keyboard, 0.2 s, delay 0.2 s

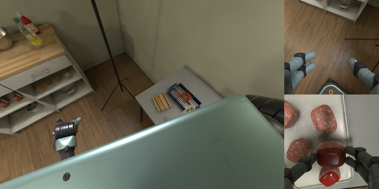R 654 798 190, 2 100 0, 87 -2 50, 51, tips 0 -36 145, 12 32 147, -12 32 147. L -430 707 149, -41 87 28, 57 0 82, 59, tips 0 39 145, 12 -37 147, -12 -38 147. Base. Camera 877, 0 89 46, 100 0 0

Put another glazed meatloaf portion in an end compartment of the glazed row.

R> a26 r7 w34 e8 x15 L> w1
